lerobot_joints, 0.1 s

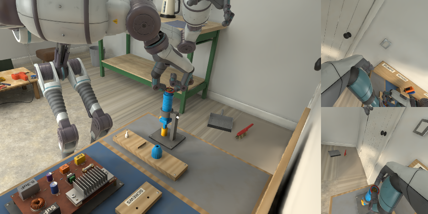R joints 140 31 -100 92 112 -54 0, 765 52 180, -17 3 -98, 50 86 -6, 13, tips 25 34 133, 26 80 136, 9 55 81. L joints 76 61 2 126 77 -81 104, 666 300 402, 36 -84 -40, -83 -48 27, 119, tips 21 14 152, 30 -130 154, 6 -130 154. Torso joints 289. Camera 1217 -395 488, -64 58 -50, 64 77 8
{"right_j1.pos": 140.4, "right_j2.pos": 31.2, "right_j3.pos": -100.2, "right_j4.pos": 92.4, "right_j5.pos": 112.1, "right_j6.pos": -53.6, "right_j7.pos": -0.2, "right_grip.pos": 11, "right_thumb_x.pos": 24.8, "right_thumb_y.pos": 33.8, "right_thumb_z.pos": 133.4, "right_index_x.pos": 25.9, "right_index_y.pos": 79.8, "right_index_z.pos": 135.8, "right_middle_x.pos": 9.0, "right_middle_y.pos": 54.9, "right_middle_z.pos": 81.3, "left_j1.pos": 76.5, "left_j2.pos": 61.2, "left_j3.pos": 1.8, "left_j4.pos": 125.8, "left_j5.pos": 77.3, "left_j6.pos": -81.4, "left_j7.pos": 103.9, "left_grip.pos": 100, "left_thumb_x.pos": 21.4, "left_thumb_y.pos": 13.5, "left_thumb_z.pos": 151.9, "left_index_x.pos": 29.9, "left_index_y.pos": -129.6, "left_index_z.pos": 153.6, "left_middle_x.pos": 5.8, "left_middle_y.pos": -130.1, "left_middle_z.pos": 154.5, "t1.pos": 288.6}

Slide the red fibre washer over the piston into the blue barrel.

{"right_j1.pos": 139.7, "right_j2.pos": 31.1, "right_j3.pos": -100.5, "right_j4.pos": 92.4, "right_j5.pos": 111.6, "right_j6.pos": -53.1, "right_j7.pos": -0.2, "right_grip.pos": 0, "right_thumb_x.pos": 24.6, "right_thumb_y.pos": 36.2, "right_thumb_z.pos": 132.3, "right_index_x.pos": 27.0, "right_index_y.pos": 76.0, "right_index_z.pos": 134.3, "right_middle_x.pos": 9.0, "right_middle_y.pos": 54.3, "right_middle_z.pos": 81.7, "left_j1.pos": 76.5, "left_j2.pos": 61.1, "left_j3.pos": 1.7, "left_j4.pos": 125.6, "left_j5.pos": 77.3, "left_j6.pos": -81.3, "left_j7.pos": 103.8, "left_grip.pos": 100, "left_thumb_x.pos": 21.3, "left_thumb_y.pos": 13.5, "left_thumb_z.pos": 151.9, "left_index_x.pos": 29.9, "left_index_y.pos": -129.6, "left_index_z.pos": 153.6, "left_middle_x.pos": 5.8, "left_middle_y.pos": -130.1, "left_middle_z.pos": 154.5, "t1.pos": 288.4}
